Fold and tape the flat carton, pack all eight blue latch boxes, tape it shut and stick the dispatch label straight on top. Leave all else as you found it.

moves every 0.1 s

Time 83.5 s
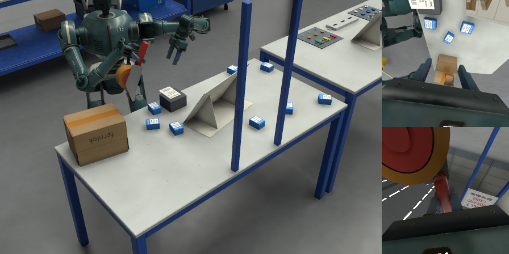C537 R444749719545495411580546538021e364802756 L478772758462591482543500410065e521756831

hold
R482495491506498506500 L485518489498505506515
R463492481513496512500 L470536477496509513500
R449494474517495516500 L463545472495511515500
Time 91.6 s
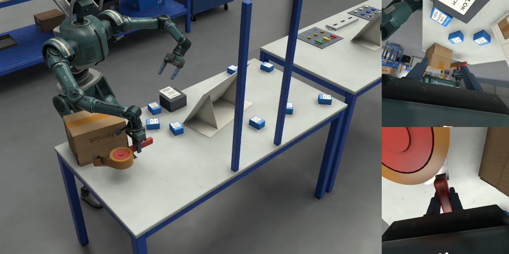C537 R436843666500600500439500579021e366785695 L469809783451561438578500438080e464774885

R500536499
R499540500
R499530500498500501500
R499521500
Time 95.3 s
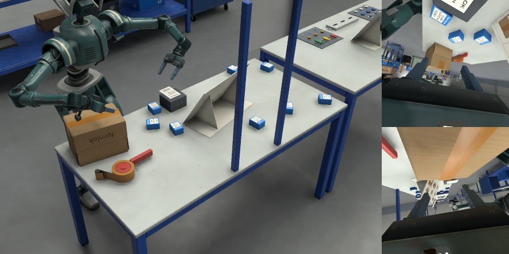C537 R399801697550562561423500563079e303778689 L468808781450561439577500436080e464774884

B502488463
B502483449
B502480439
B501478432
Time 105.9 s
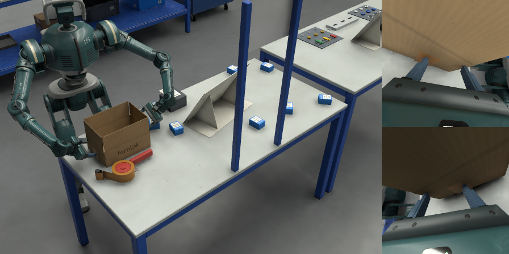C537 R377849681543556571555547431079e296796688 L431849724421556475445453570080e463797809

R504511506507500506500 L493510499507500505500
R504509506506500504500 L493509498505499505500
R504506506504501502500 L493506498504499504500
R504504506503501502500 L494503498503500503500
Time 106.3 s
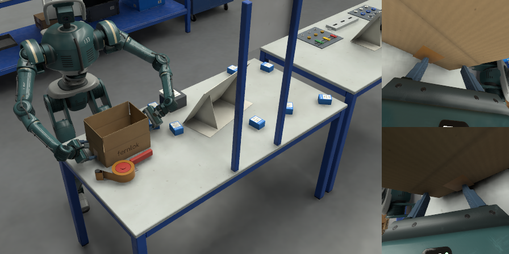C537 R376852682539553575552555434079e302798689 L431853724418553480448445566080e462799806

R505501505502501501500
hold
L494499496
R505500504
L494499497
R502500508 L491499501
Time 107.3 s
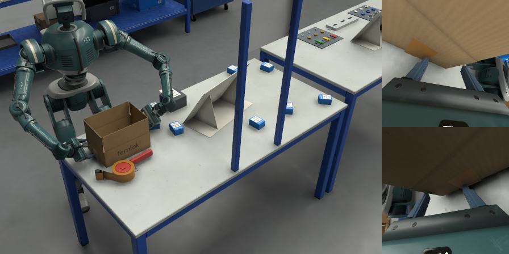C537 R373853685539553575551556434079e297797689 L428853728418553480448444565080e462799809

R495498506 L495498507
R493498500 L502497507
R491498495 L507498508500500501500
R493498495 L507498505500500501500
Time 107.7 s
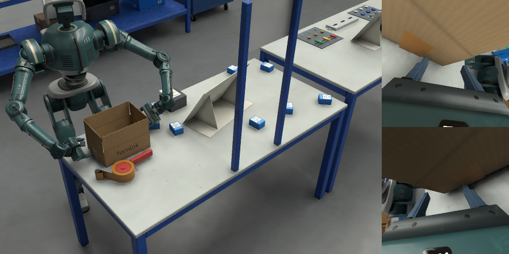C537 R370852686539552576551556435079e293797689 L428852731417553480448444565080e463799812

L503499502
hold
hold
R507495491 L508495493
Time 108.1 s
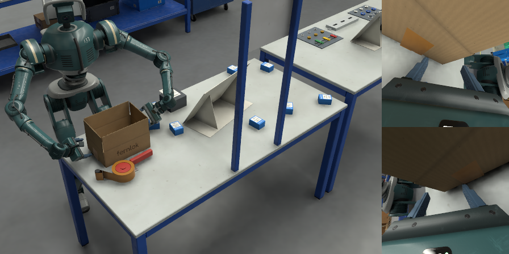C537 R370852685539552576551556435079e293797689 L429852732417552480449444565080e463799813

R513490483 L515490485
R518491478 L518490479
R518495479 L516495478
R516498487 L509498480
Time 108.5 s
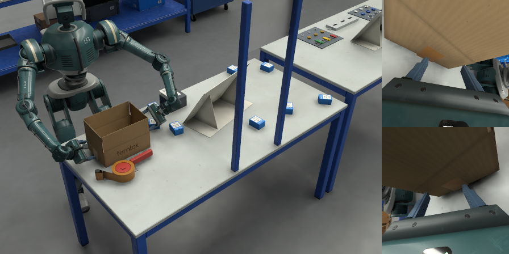C537 R377848676539552576551556435079e306795688 L436849723417552480449444565080e462798804

R514499495 L501499484
R512500502 L495499488
R510500505 L493500492
R506500505 L494500495
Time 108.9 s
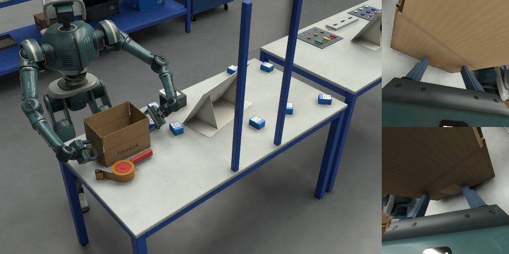C537 R380848676539552576551556435079e313795689 L435849719417552480449444565080e460798799

R505499505 L494498497
R503499508 L491498500
R500499512 L488499504
R498500515 L486499507
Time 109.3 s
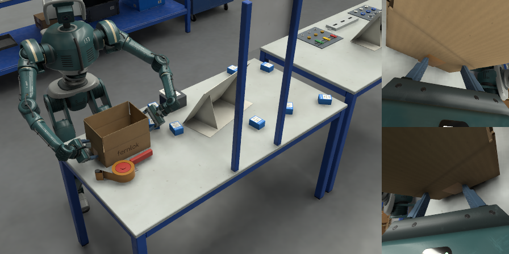C537 R379848678539553576551556435079e309795689 L433848721417553480449444565080e461798801

R498500515 L486499507
R498500515 L487499507
R499499514e483500498 L487499506
R501499511 L489500503
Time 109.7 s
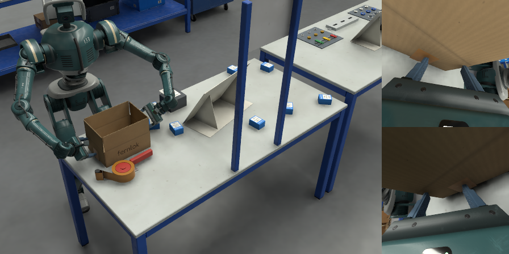C537 R376848682539553576551556435079e301796688 L430848725417553480449444565080e462798806

hold
hold
hold
R500496501 L500495501e503495502
R495490496 L505490505
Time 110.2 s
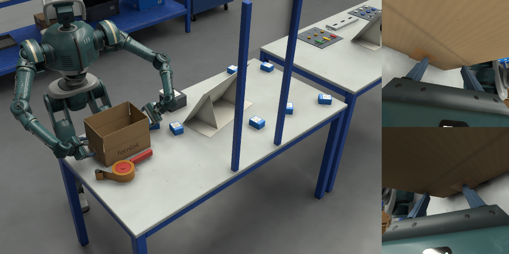C537 R375848683539552576552556435079e299795688 L430848725417552480449444565080e463798807

R489480491 L511482510
R486470489500500499500 L516473513500500499500
R487458492498498497500 L521465516501501497500
R489448494496495495520 L526462520502503494494
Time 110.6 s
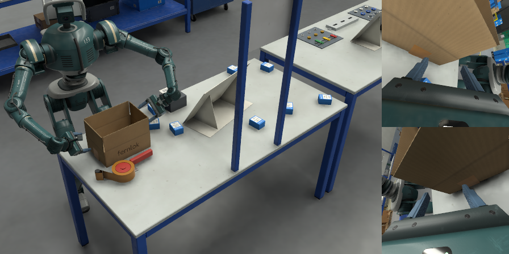C537 R371836679539552576553554435079e293790686 L436837731418554481448445565080e466792813

R492440498493491492500e484473493 L534462524502504490500
R496438503491488489500e488472494 L540465528503506487500
R498435506489485486500e492473495 L546468531504508484500
R499435508487483485500e496475496 L549471533504509481500
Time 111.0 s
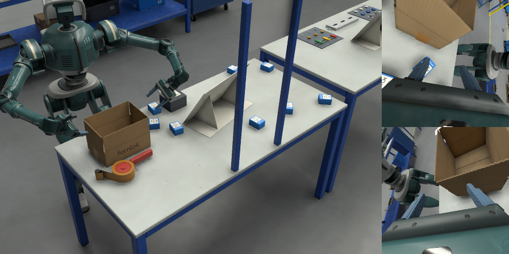C537 R368809680535557574571536439099e287779683 L453822742428569489444452568074e470780819

R500436509486482483500e500475496 L551472534504509480500
R500437509485481482500 L552471535505509480500
R500442509485479482500 L552471534505508480500
R500448510484478483500 L552470534505508480500
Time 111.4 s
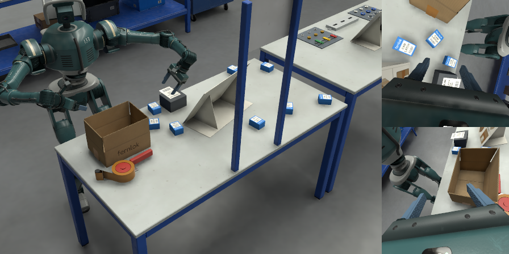C537 R368783683530565570590503457099e288769682 L475809756451587501440465572074e471771823

R501457510484477482500 L553470534505509480500e501480505
R501467510483477482500e507492499 L553469534505509480500e500472506
R500479510483477483500e506487500 L553469533505509480500e499469507
R500487510483476484500 L554468534505509480500e498470507
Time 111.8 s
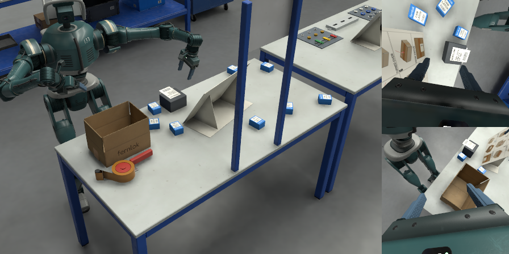C537 R368768688526575561596472493099e292762681 L497796770478597511441478578074e471760826

R500493509484476484500e500489500 L554468534505509480500e498477505
R501498509484476484500e497491501 L554468533505509480500e497483506
R500500509483475485500e496493501 L554467532505509480500
R500502509482475486500 L554466532505509479500
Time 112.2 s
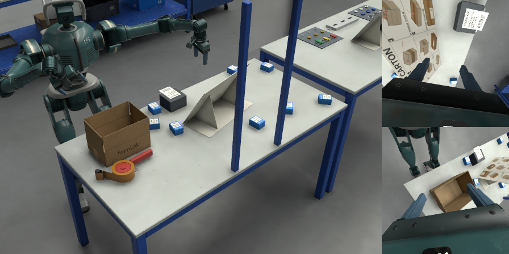C537 R368767692524583551582455536099e291758681 L520782784507598518447489584074e470752829

R501503508482475486500e499497500 L554466532505509479500
R501503509483475487500e494492501 L554466532505509479500
R501505509482474488500 L555465532505509479500
R501506508482474488500 L551467530505508481500
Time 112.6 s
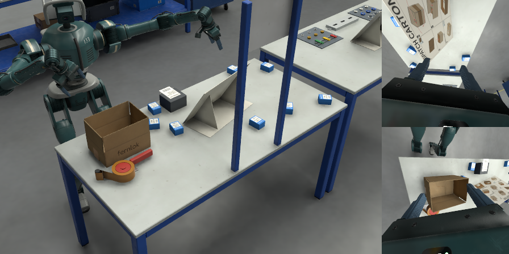C537 R368768695524590536552457574099e290756682 L543768798538590521456498590074e469748830

R501507508482474489500 L532478518503506488500
R501507508481474490500 L513491506502503494500
R501508508481474491500
R501509508481474492500
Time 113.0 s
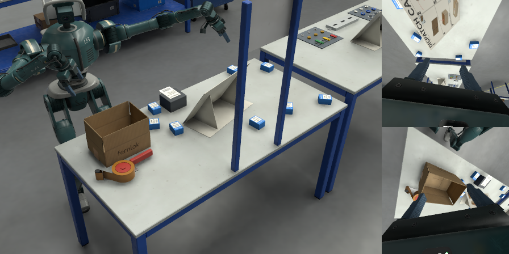C537 R369771699526594520513476596099e289758682 L551762803548585521460500592074e469747830

R501510508481474493500
R502509508482475493500
R501506505488484496500
R500502502
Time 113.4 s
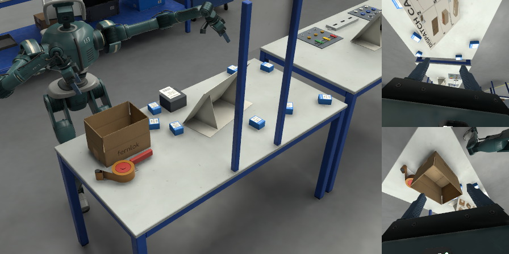C537 R369775702530595507479500598099e289760682 L551762803549585521460500592074e469747830

hold
hold
R500502500 L500502500
R500508500e498505500 L500507500e500506501
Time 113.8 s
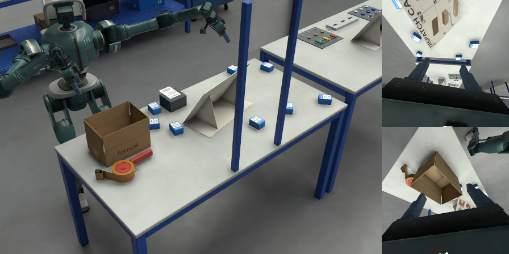C537 R369776702530595506479500598099e289760682 L551763803549585521460500592074e469748830

R500516500e497513500 L500515500e500513501
R500522500e498520500 L500523500e500520502
R500523500e499521500 L500523500e500521502
R500520500e499520500 L500521501e500519501
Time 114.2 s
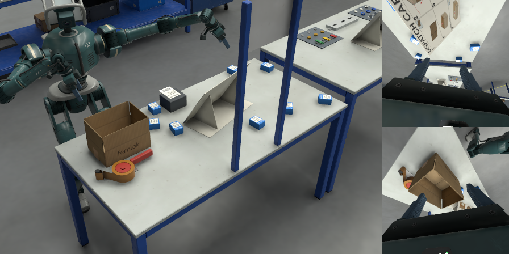C537 R369785702530595506479500598099e288767682 L551772802549585521460500592074e469755831

R500520500e499520500 L500520501e500520500
R500520500e500520500 L500520500e500521499
R500521500e500521500 L500521499e500521499
R500521500e500522500 L500521500e500521500
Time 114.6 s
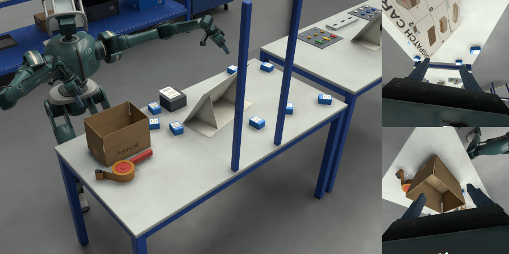C537 R369794702530595506479500598099e288776682 L551781803549585521460500592074e469764831

R500519500e500521500 L500519500e500520500
R500516500e501518500 L500516500e500518499
R500510500e501513500 L500510500e500513497
hold
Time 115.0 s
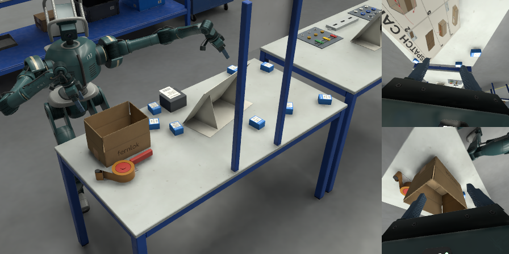C537 R369799702530595506479500598099e288783682 L551786803548585521460500592074e469771831

hold
hold
hold
L500501500
B500501500
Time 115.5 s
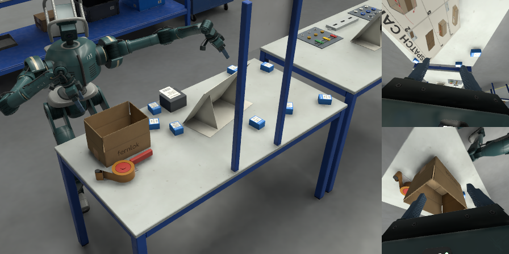C537 R369799702530595506479500598099e288783682 L551786803549585521460500592074e469771831

B500504498
B499509496
B498513494
B498518493
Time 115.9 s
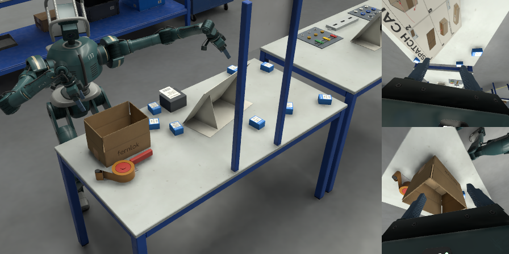C537 R371799703530595506480500598099e290783684 L554786802549585521461500592074e472771831

B498522491
B497526489
B497528487
R500500500 B497531486
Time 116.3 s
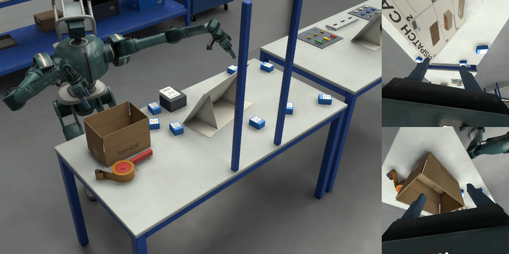C537 R376799709530595505483500599099e295783692 L562786802549585519464500593074e481771834

B497534485
B496536485
B496538484
B496538484
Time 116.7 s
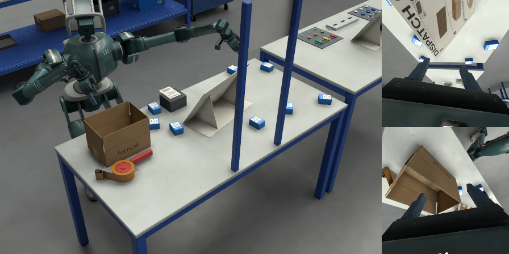C537 R384799717530595504488500599099e302783704 L574786801550585517468500595074e495771836

B496538483
B496538483
B496538484
B496536485
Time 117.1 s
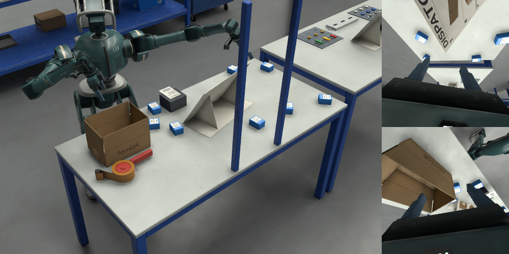C537 R393799724531595502492500600099e310783716 L587786800551585515473500596074e509771839

B497534486
B497531486
B497529487
B497526489
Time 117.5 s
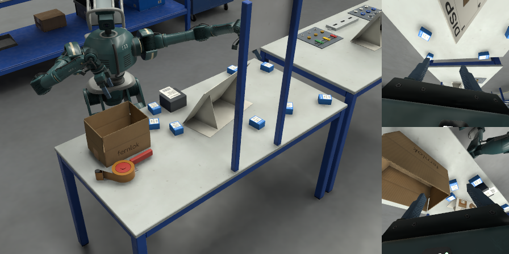C537 R401799731531595501497500600099e318783725 L597786798552585512477500597074e522771840

B498522491
B498517493
B498513494
B499509496
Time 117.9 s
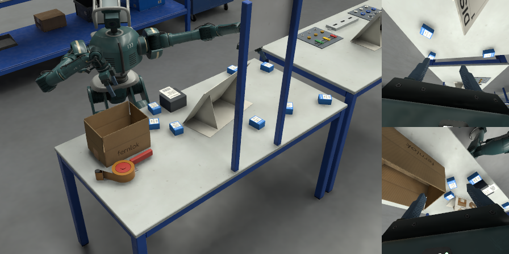C537 R406799734531595500499500600099e322783731 L604786797552585511479500598074e529771841

hold
B500502499
B498505498
B496510496
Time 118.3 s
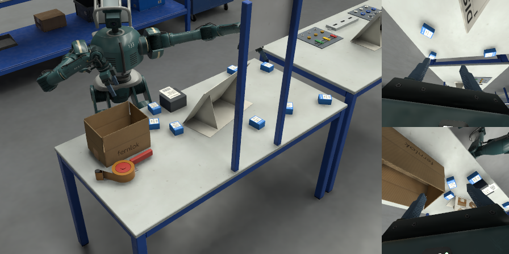C537 R406799735531595500499500600099e323783732 L605786796552585511480500598074e530771841

B495515494
B494519492
B493523490
B491527489
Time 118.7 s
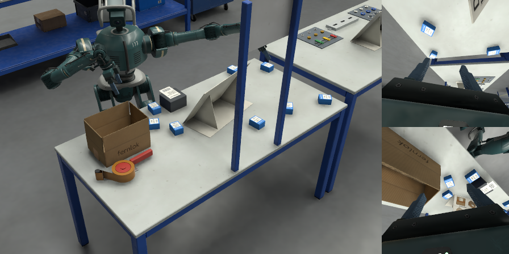C537 R410799740531595499502500600099e327783739 L610786797552585510482500598074e537771843

B490531487
B490533486
B489535485
B488537485
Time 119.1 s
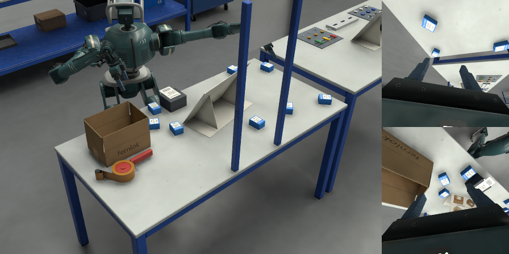C537 R418799748531595498506500600099e335783750 L620786797553585508486500599074e548771846

B488538484
B488539484
B488538484
B488537484
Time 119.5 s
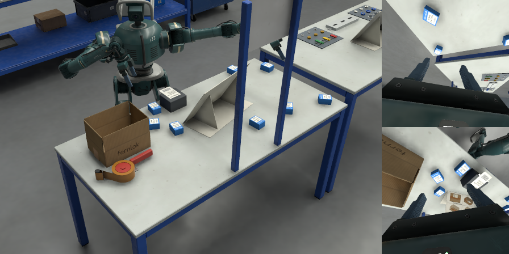C537 R428799758531595497511500599099e344783764 L632786797553585505491500600074e562771849

B489536485
B489535486
B490532487
B491529488
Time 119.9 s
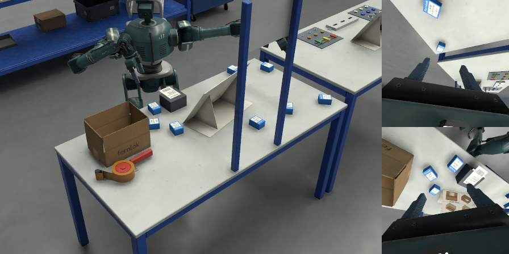C537 R437799766530595495515500599099e354783776 L642786797553585503495500600074e575771852

B492525489
B493521491
B494517493
B496513495
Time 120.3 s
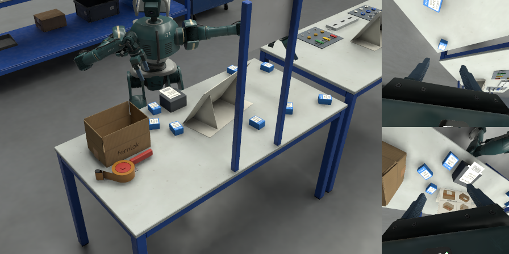C537 R442799771530595495517500598099e360783783 L649786796553585501498500600074e583771853

B497509496
hold
B498503499
B497506497
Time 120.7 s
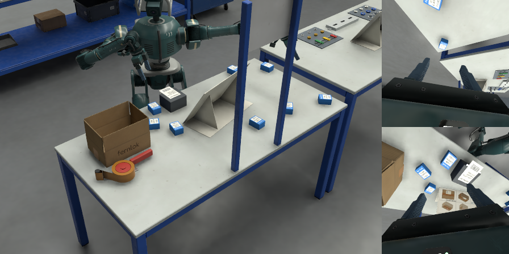C537 R444799772530595494518500598099e362783785 L650786796553585501498500600074e585771853

B494511494
B492516492
B489521490
B487525488
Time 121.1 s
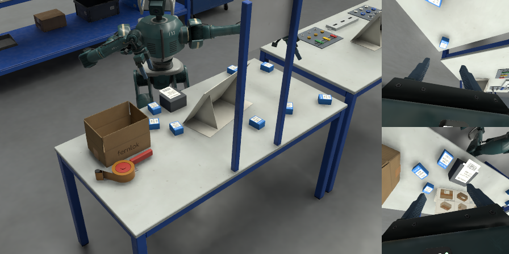C537 R447799777530595494520500598099e365783791 L654786795553585500501500600074e591771854

B485529487
B484532485
B482534484
B481536483
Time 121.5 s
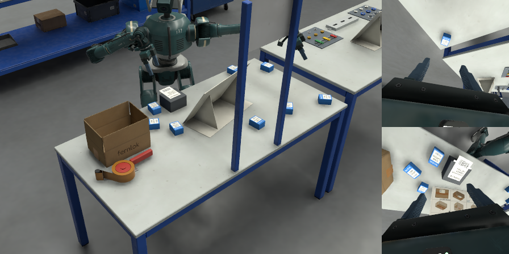C537 R455799786530595492525500597099e374783804 L663786796553585498505500600074e601771857

B481538482
B481538481
B480538481
B480538482
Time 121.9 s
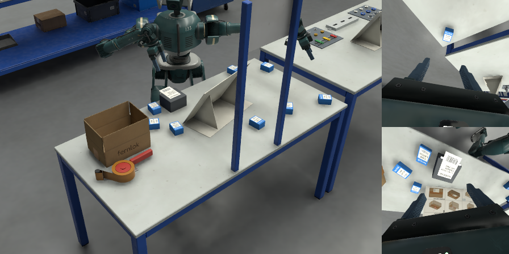C537 R465799797529595491530500595099e385783819 L673786795553585495510500599074e615771860

B481537483
B482535483
B484532484
B485528486
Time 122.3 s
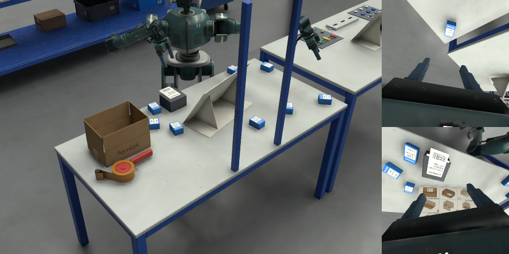C537 R475799806529595489535500594099e396783833 L682786794552585492515500599074e628771862

B487525488
B489521490
B491517492
B493512494
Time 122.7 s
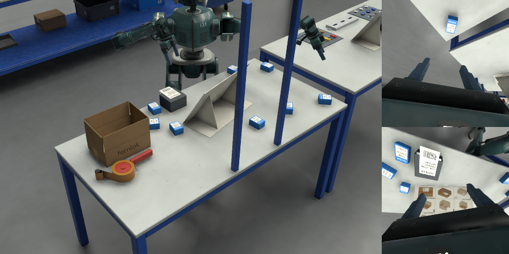C537 R481799812528595488538500593099e403783841 L688786793552585490518500598074e636771863

B496508496
hold
hold
hold
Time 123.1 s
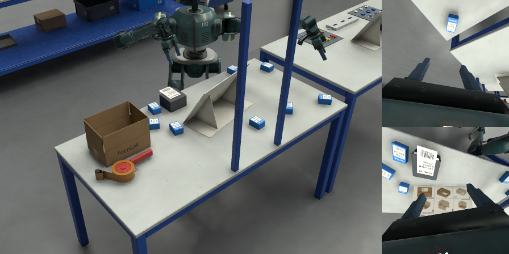C537 R482799813528595488538500592099e404783843 L689786793552585490519500598074e637771863

hold
hold
L500526501
L500551503
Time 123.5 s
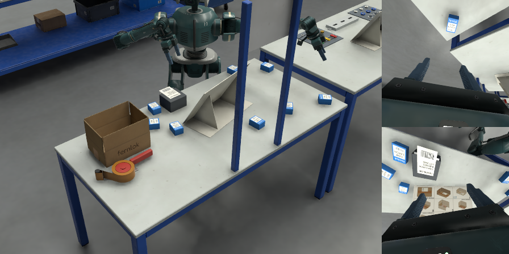C537 R482799813528595488538500592099e404783843 L689790793552585490519500598074e638773864

L501563504
L500562504
L499561504
L500562504500499501500
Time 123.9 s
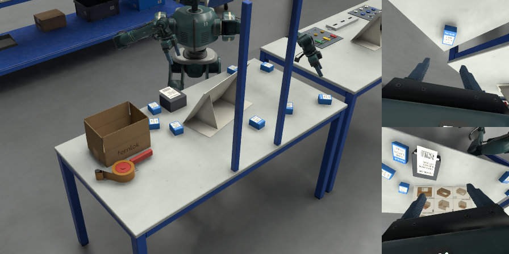C537 R482799813528595488538500592099e404783843 L689816795553584490519500598074e643783872

L500562503
L499557503e501508505
L499536502e500504503
L500512501e499501501
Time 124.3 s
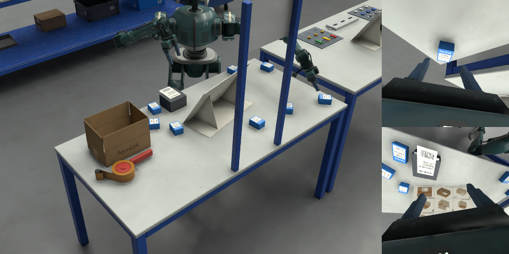C537 R482799813528595488538500592099e404783843 L689839796552585491518499598074e644787874

Le500500501
hold
L501502500
L509513498500499500500
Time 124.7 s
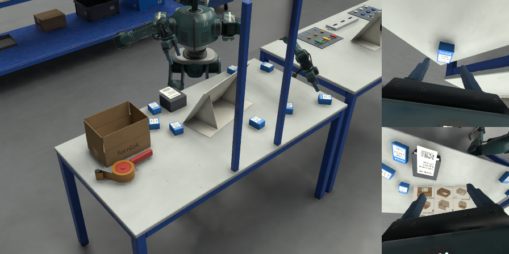C537 R482799813528595488538500592099e404783843 L689839796552585491518500598074e644787874

L518525496500498500500
L522531496500498500500
L521530497500498500500
L517525498
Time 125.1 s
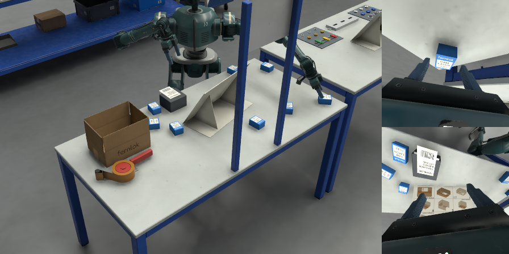C537 R482799813528595488538500592099e404783843 L697851794552585492515500599074e641790867

L514521498
L512519498
L511518498
L507511499
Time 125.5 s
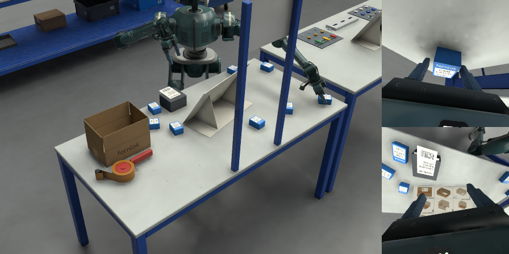C537 R482799813528595488538500592099e404783843 L702858794552585492515500599074e638794861

hold
hold
L500500500500500500466
hold
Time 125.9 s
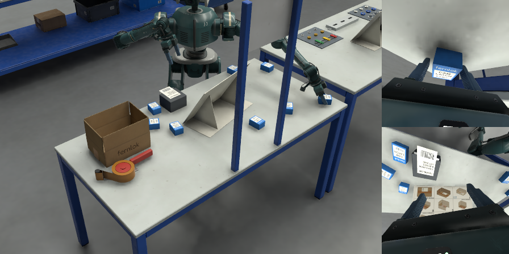C537 R482799813528595488538500592099e404783843 L704860793552585492515500599068e638794860

hold
hold
hold
hold
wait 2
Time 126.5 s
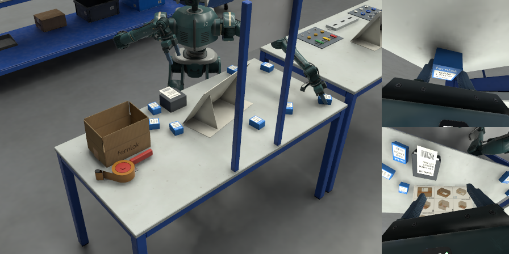C537 R482799813528595488538500592099e404783843 L704860793552585492515500599051e638794860

L494486501
L488471502
L483462504500499501500
L479461505502499502500e508484517
